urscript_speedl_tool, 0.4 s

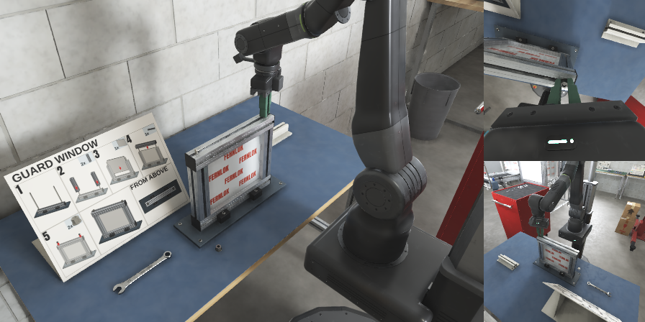R 70 563 988, 1 100 0, 43 0 90, 12. Base. Camera 1608, 0 60 80, 100 -1 0

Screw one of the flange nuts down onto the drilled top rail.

speedl(in_tool([0.000, -0.001, 0.000, 0.00, 0.00, 0.00]), a=5)
rq_move(204)
set_base([0.000, 0.000, 0.000])
